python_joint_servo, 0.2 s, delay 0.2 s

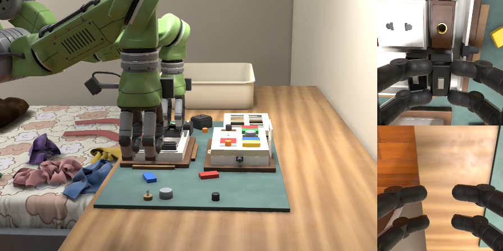R joints 25 -5 54 66 116 152 4, 472 -376 149, 0 0 -100, 4 100 0, 24, tips 18 -20 130, 18 20 130, -18 20 131, -18 -20 131. L joints -10 -11 50 63 45 -127 -37, 481 128 57, -1 0 -100, 3 100 0, 16, tips 18 17 130, 18 -16 130, -18 -16 130, -18 16 130. Torso joints 772. Base. Camera 588 -1186 430, -5 96 -27, 100 5 -2
right.servo_j([0.429, -0.090, 0.942, 1.149, 2.033, 2.656, 0.068])
right.gripper.move(0.024)
right.move_thumb(0.018, -0.020, 0.130)
right.move_index(0.018, 0.020, 0.130)
right.move_middle(-0.018, 0.020, 0.131)
right.move_ring(-0.018, -0.020, 0.131)
left.servo_j([-0.169, -0.198, 0.873, 1.095, 0.790, -2.216, -0.645])
left.gripper.move(0.016)
left.move_thumb(0.018, 0.017, 0.130)
left.move_index(0.018, -0.016, 0.130)
left.move_middle(-0.018, -0.016, 0.130)
left.move_ring(-0.018, 0.016, 0.130)
torso.move(0.772)
base.move(0.000, 0.000, 0.000)

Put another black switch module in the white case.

left.servo_j([-0.170, -0.198, 0.871, 1.096, 0.788, -2.213, -0.647])
left.gripper.move(0.021)
left.move_thumb(0.018, 0.020, 0.130)
left.move_index(0.018, -0.018, 0.130)
left.move_middle(-0.018, -0.019, 0.130)
left.move_ring(-0.018, 0.019, 0.130)
